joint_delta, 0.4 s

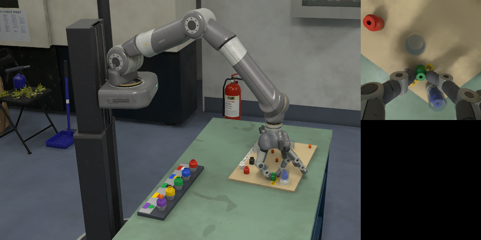R joints 23 59 -3 77 -8 51 -65, 662 -274 861, 3 1 -100, 92 39 3, 15, tips 0 -21 176, 30 110 169, 0 18 178, -30 110 169. Torso joints 835. Base. Camera 561 -1900 1718, -14 92 -37, 99 13 -3

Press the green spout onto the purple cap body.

R507462500525494515489485t500509497i500489506m500487495r500490506 B500500500
